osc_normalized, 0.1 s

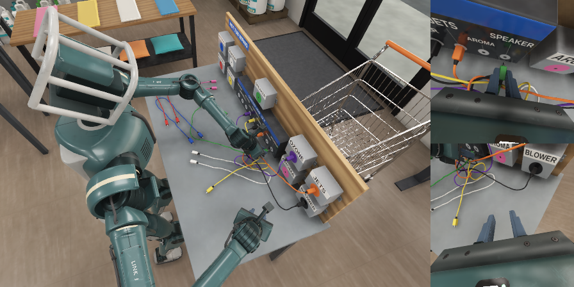R 428 -335 999, 50 41 -76, 64 -77 0, 32. L 609 -52 910, 65 0 -76, -1 -100 0, 14. Base. Camera 188 -544 1824, 20 54 -82, 94 -34 1

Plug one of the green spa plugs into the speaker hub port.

[0.000, 0.000, 0.000, 0.000, 0.000, 0.000, 0.42, 0.000, 0.000, 0.000, 0.000, 0.000, 0.000, 1.00, 0.000, 0.000, 0.000]
